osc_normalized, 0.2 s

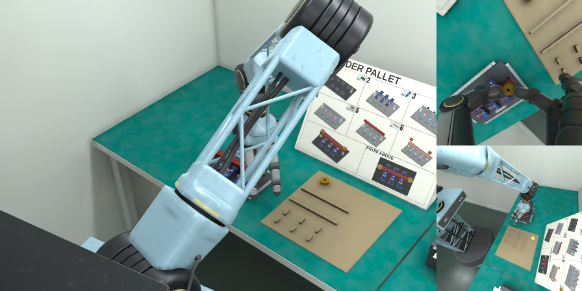R 700 136 63, -3 -2 -100, -80 -60 4, 18, tips 0 -23 158, 30 105 170, 0 18 160, -30 106 171. Camera -319 -404 1022, 67 43 -61, 50 -86 -6

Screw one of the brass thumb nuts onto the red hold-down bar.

[0.002, 0.003, -0.024, 0.000, 0.000, 0.000, 0.96, 0.000, 0.000, 0.000, 0.000, 0.000, 0.000, 0.000, 0.000, 0.000, 0.000, 0.000, 0.000]
